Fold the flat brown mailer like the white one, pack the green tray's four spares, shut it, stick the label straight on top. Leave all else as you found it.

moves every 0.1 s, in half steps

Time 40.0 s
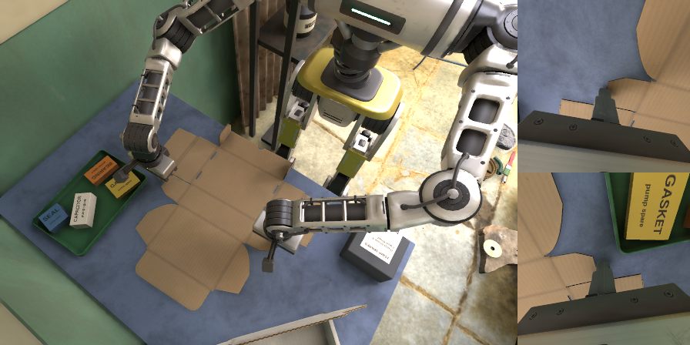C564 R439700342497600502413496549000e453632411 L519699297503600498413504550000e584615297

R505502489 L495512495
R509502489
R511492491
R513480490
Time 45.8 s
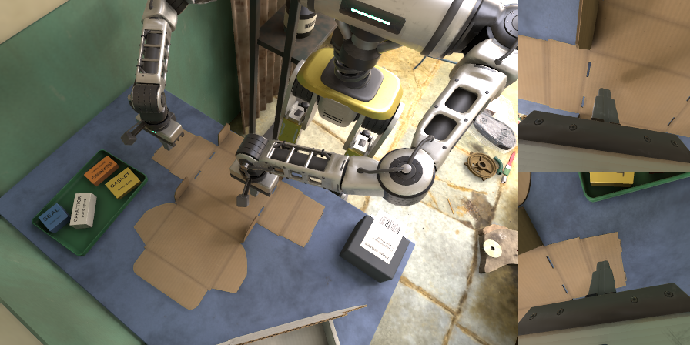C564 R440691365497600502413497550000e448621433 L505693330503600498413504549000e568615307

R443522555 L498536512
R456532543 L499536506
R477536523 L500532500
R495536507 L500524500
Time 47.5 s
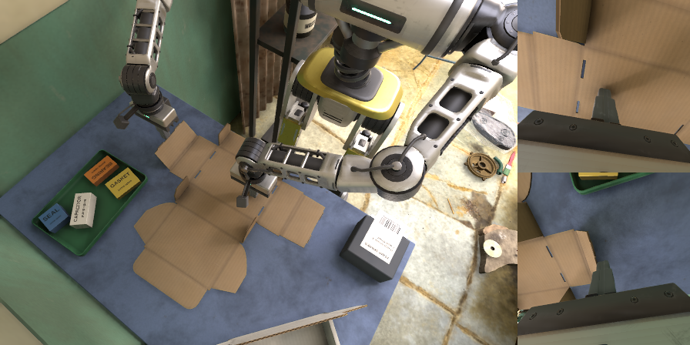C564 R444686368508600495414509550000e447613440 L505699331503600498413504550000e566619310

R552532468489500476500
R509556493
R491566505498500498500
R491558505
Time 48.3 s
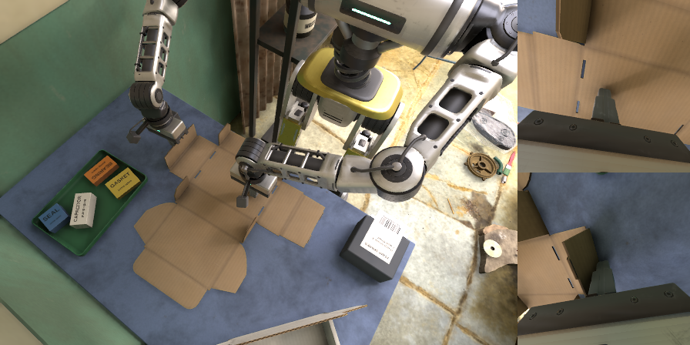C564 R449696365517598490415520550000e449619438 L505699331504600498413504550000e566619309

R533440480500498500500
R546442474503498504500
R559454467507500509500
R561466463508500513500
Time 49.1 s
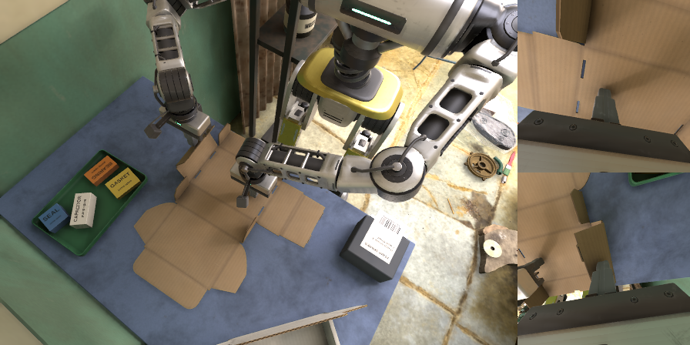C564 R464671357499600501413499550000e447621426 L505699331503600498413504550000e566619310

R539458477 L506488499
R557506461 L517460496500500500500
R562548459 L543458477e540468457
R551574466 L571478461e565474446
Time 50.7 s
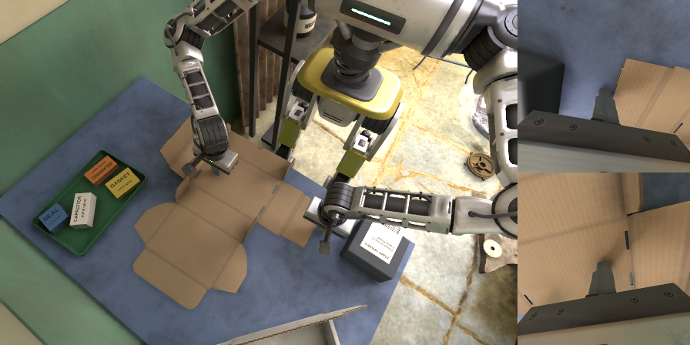C564 R478699348497600502413496550000e457638415 L550699306503600498413504550000e610611290

hold
L489504505
L481504508502502500500
L479500509
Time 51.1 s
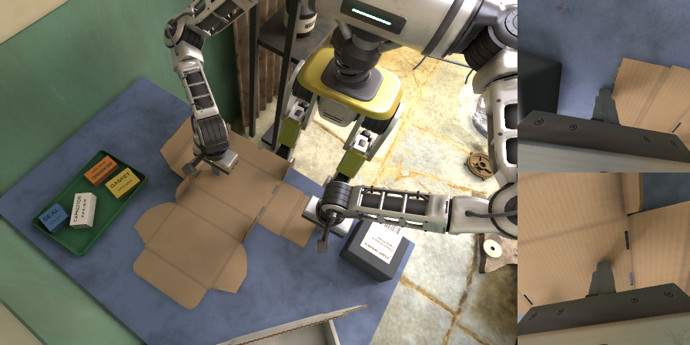C564 R478699348497600502413496550000e457638415 L549699307503600498414504550000e609611290

R500518500 L485492506
L489474505500500500500
L481456508502500502500
L465444518507500511500
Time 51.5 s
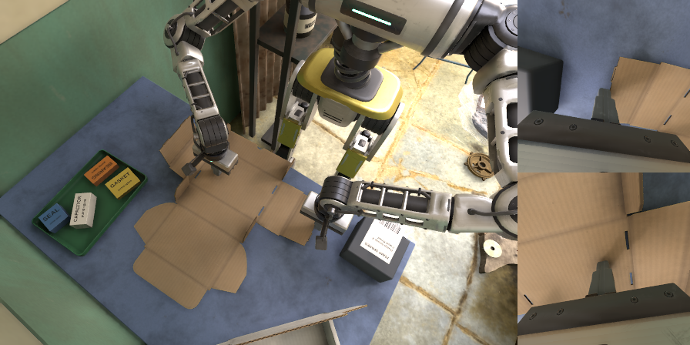C564 R478699348497600502413496550000e457638415 L547693308503600498414504550000e608610290

L446442529513500522500e507478495
L424460543518500531500e494494499
L411488551518500533500
L446530531511500522500
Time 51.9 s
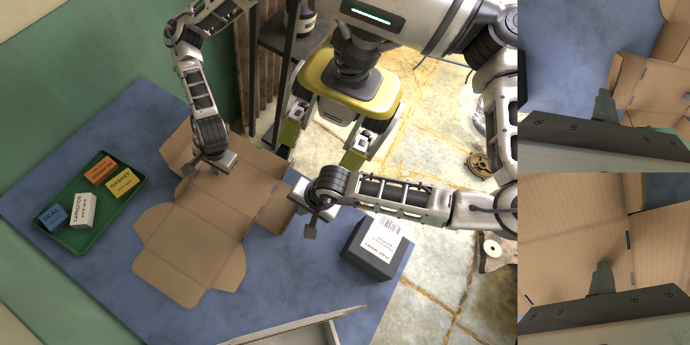C564 R478699348497600502413496550000e457638415 L533687316484598509415482550000e607608290

L489556505
L509564491502500502500
L509556493
L502530498
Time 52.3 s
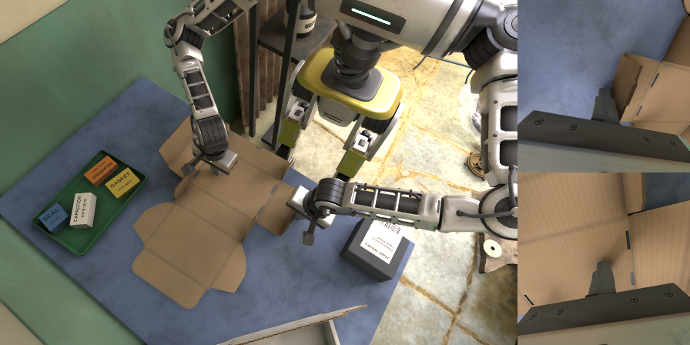C564 R478699348496600502413496550000e457638415 L534699315483598510416480549000e608615292

L496500501
L488468502
L483448506e489470491
L472440513498500498500
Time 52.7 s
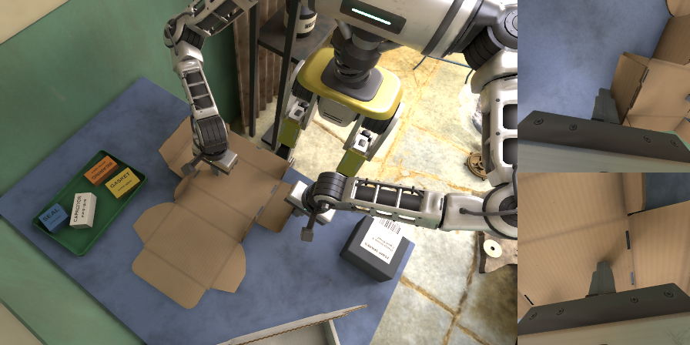C564 R478699348496600502413496550000e457638415 L533693316482598510416480550000e607613291

L459442521497500494500
L444452531495500489500
L437462534492500485500
L453458524488500480500
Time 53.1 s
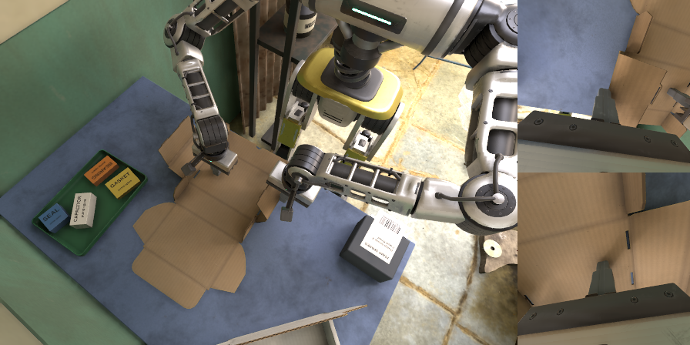C564 R478699348496600502413496550000e457638415 L522681323492600505414491550000e593608292

L474444513489500478500
L487422508490500485500e455448506
R504514501 L492420513493504491540e469448504
R506492503 L498454518497520496540e481468504
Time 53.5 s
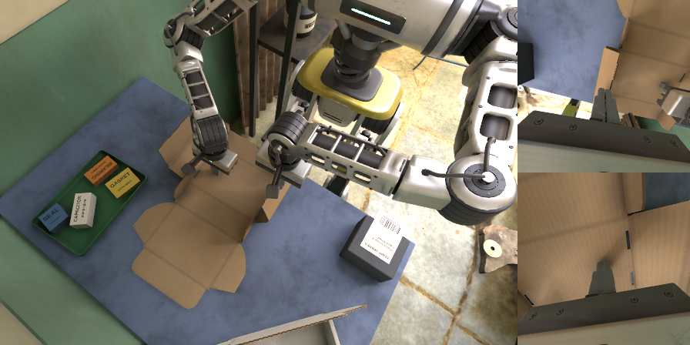C564 R478699348497600502413496550000e457638415 L519665326502600498415503553016e582599294

R511468505500498498540 L507496523500540498540
R523460507496474498540 L513516526502552498540
R535470508493448495540 L514518530502554500538
R543486511491436493540 L512520530502556500500
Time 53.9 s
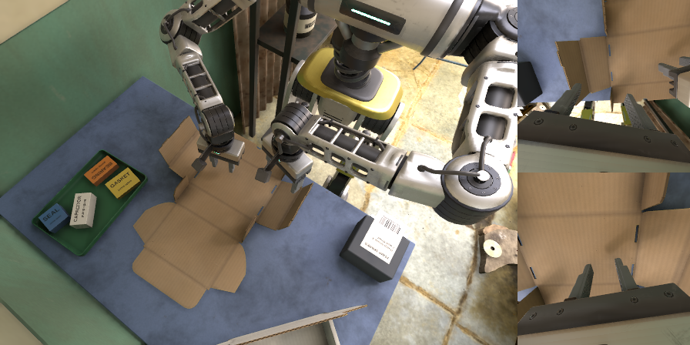C564 R483693349499600499405499532040e455636416 L522668330502600498437503577078e581598294

R547492514491432493540 L513520528502556500500
R548494516493432493540 L513520528502556500500
R549494514493432493530 L513518528502554500500
R549492514491432493500 L512518530502554500500e492498503
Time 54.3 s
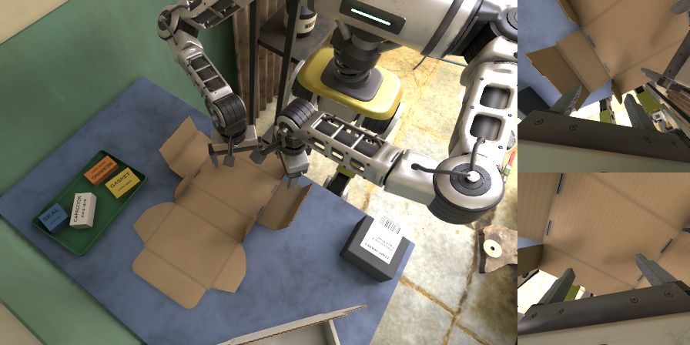C564 R494691353507600493403505476110e454634418 L525672337501600499478501598078e580600295

R549492514491432493500e492488499 L515520528502556500500
R548494516491432493500 L513518528502556502500
R547500514493432493500 L513518528502556502500
R539520513493436495500 L514520530502556500500
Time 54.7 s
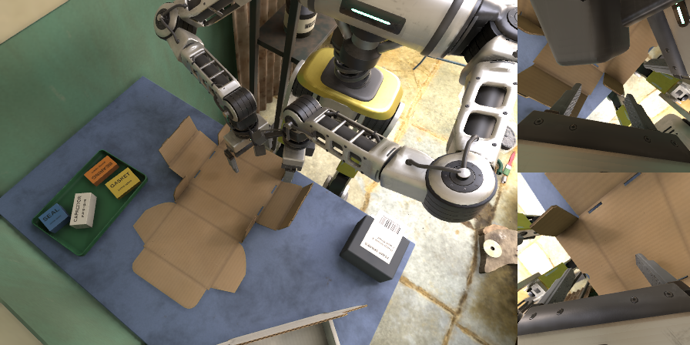C564 R505690356516599493428506431110e453632418 L528676344500600500521500598078e578600296

R529540508493442495500 L512518530500554500500
R515550506495458495500 L511514526500546500500
R504546502497472496500 L508512519502536500500
R500528502498486498500 L505508509502520500500
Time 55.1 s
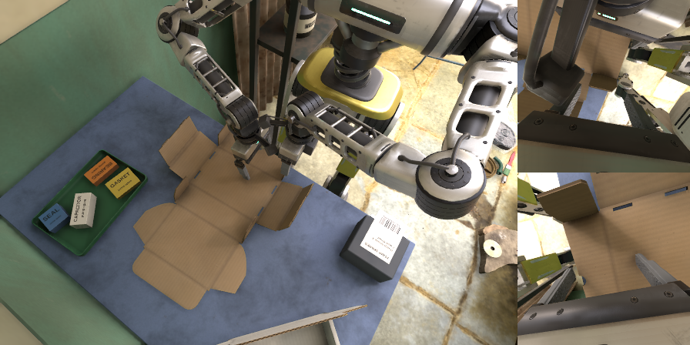C564 R507698357520598493450504414110e454634417 L530679349500600500550500587078e576601297

hold
R502518502
hold
L498502500
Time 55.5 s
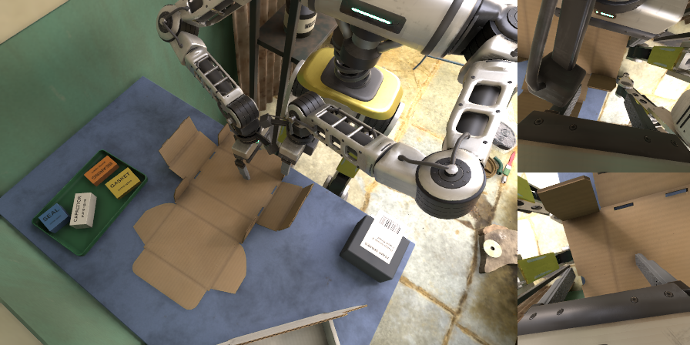C564 R507698357519598491450502413110e454633418 L530679349500600500551500586078e576602297

L496518499
L494538499500498500500
L494556499
L496566498
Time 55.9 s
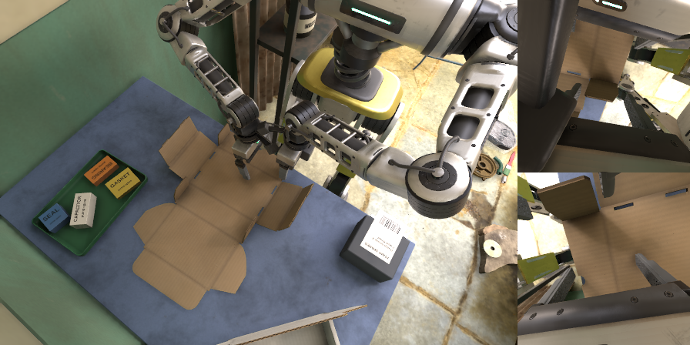C564 R507698357518598491450501413110e454634418 L529688349500600500550500587078e575606299

L498558498e492530513
L499540496
R502516502513500494500 L494518487500500500500
R502516500517500490500 L489502478
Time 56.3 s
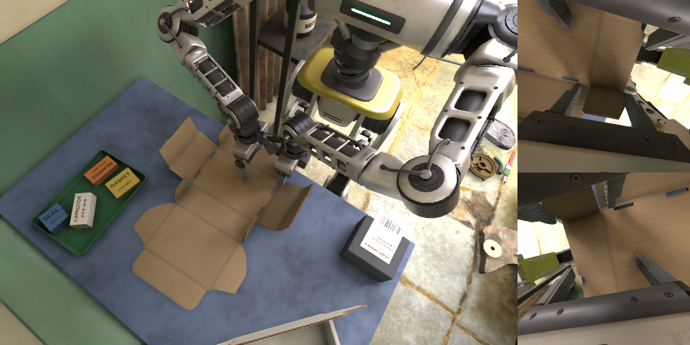C564 R507698357519598493450504414109e454634418 L528695347500600500550500587078e574611300

R502520500 L485488476
R502526502 L487480478
R503526506511498493500 L487474478
L487474476
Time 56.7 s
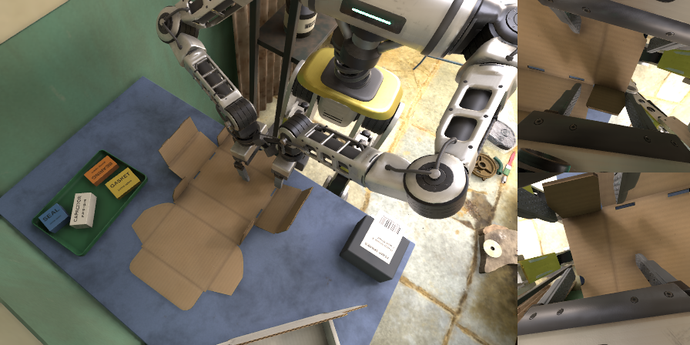C564 R507698355520598493450504414110e454634417 L526691344500600501550499586079e575608299

R505526511 L483474472
R506526515 L484474468
R508528517 L480474465
R510528519 L477478461
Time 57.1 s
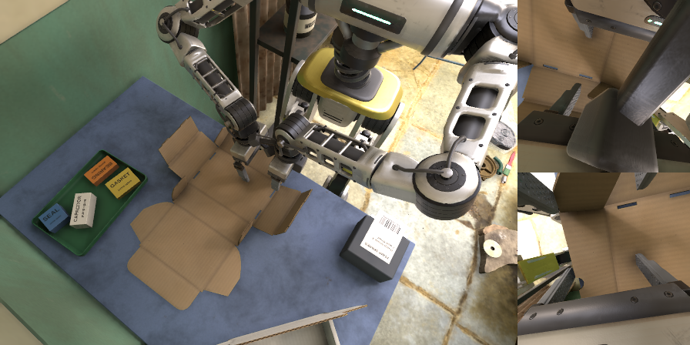C564 R507698355520598492450503413110e454634417 L524686341501600502550498586079e576605298

L475484457
R511528522515498492485 L476488453
R510528519 L476496453
R510528517515500492470 L477502455e500490498
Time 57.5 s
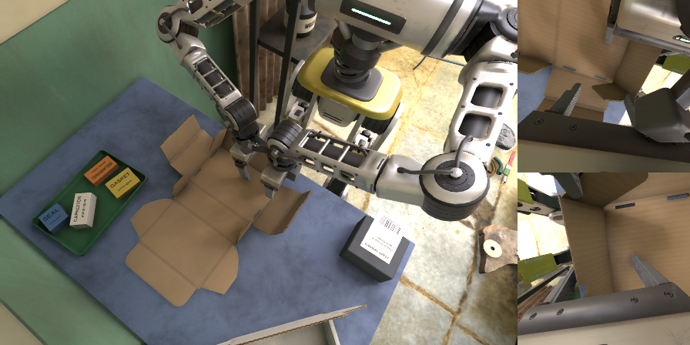C564 R506698354519598491450501413083e453634417 L519682332501600502550498586079e577602297

R508528515515500492500 L484508468
R506528513515498494484
R503528506513498494500 L499506494
R503528506513498494483 L499498494
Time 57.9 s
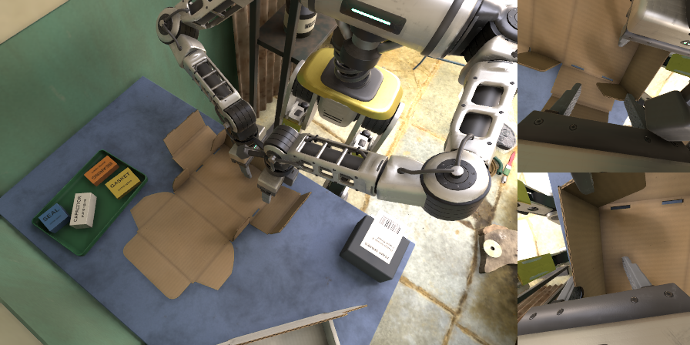C564 R505698353519598491450501413053e454634416 L518682330500600501550499587078e577601297

R500528500511500493500 L489482476
R496526498509500495484 L475468457
R493526489 L460480434
R495524493507498495500 L452498419
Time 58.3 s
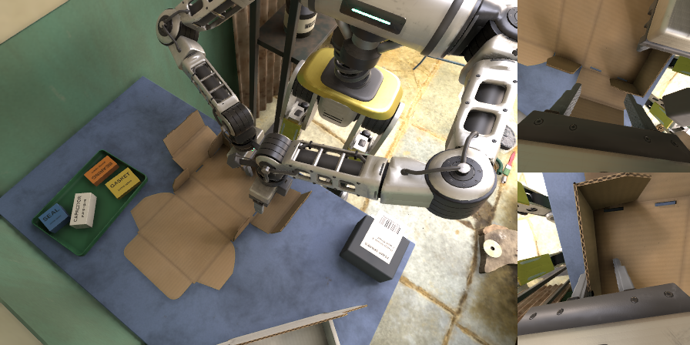C564 R504698351519598492450503413034e454634415 L512677319500600500550500587078e577599296

R493524489 L450508415
R492524487 L454510420e476508515
R493524491 L463510439e476506515
L475506459
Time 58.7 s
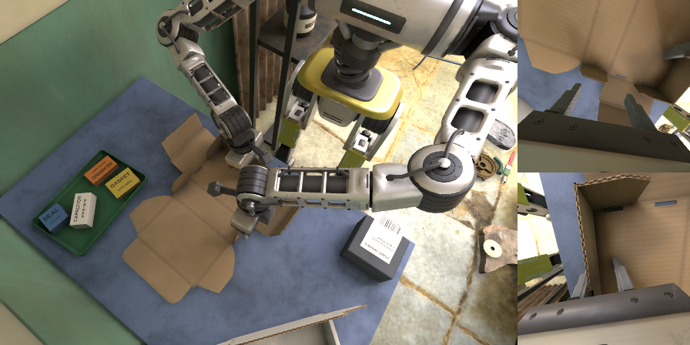C564 R503698350520598492451503413034e454634413 L504679305500600500550500587078e572601299

L487504478
hold
hold
R496526498504502499500
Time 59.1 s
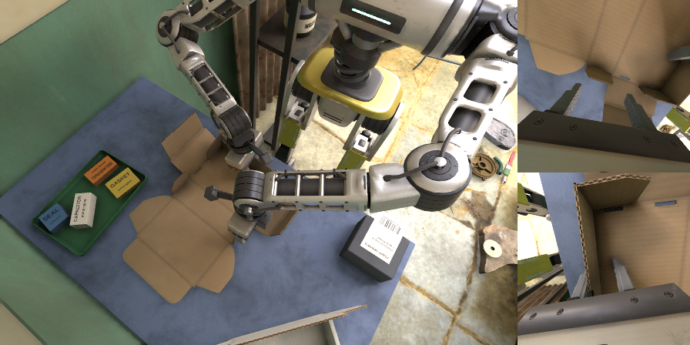C564 R503698349520598492451503413034e454634413 L503679303500600500550500587078e571602300

hold
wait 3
L496502498
L496504498
L496504498
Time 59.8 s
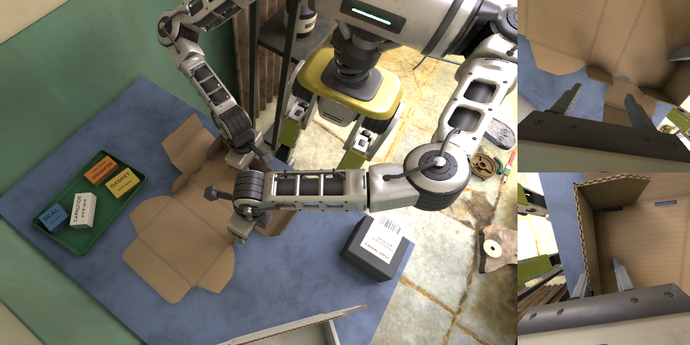C564 R503698349520598492451503413034e454634413 L502679303500600500550500587078e571602300

hold
hold
hold
L483516494500512500500
R496528499 L469532490500520500500
